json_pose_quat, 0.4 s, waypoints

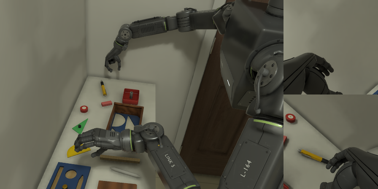R 533 -439 891, -30 3 -95, 95 8 -30, 28, tips 12 19 105, 20 59 105, 5 60 105, -8 34 55, -18 33 50. L 492 164 956, 63 15 -76, -77 -4 -64, 45, tips 12 -10 105, 18 -68 105, 3 -68 105, -10 -68 102, -24 -71 92. Base. Camera 338 636 1516, 3 -82 -57, -99 -12 12
{"right": {"position": [0.533, -0.439, 0.891], "rotation": [0.120, -0.671, -0.726, 0.093], "gripper": 0.028, "thumb": [0.012, 0.019, 0.105], "index": [0.020, 0.059, 0.105], "middle": [0.005, 0.060, 0.105], "ring": [-0.008, 0.034, 0.055], "little": [-0.018, 0.033, 0.050]}, "left": {"position": [0.492, 0.164, 0.956], "rotation": [0.284, -0.692, 0.634, -0.195], "gripper": 0.045, "thumb": [0.012, -0.010, 0.105], "index": [0.018, -0.068, 0.105], "middle": [0.003, -0.068, 0.105], "ring": [-0.010, -0.068, 0.102], "little": [-0.024, -0.071, 0.092]}, "base": [0.000, 0.000, 0.000]}

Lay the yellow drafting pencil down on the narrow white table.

{"done": true}
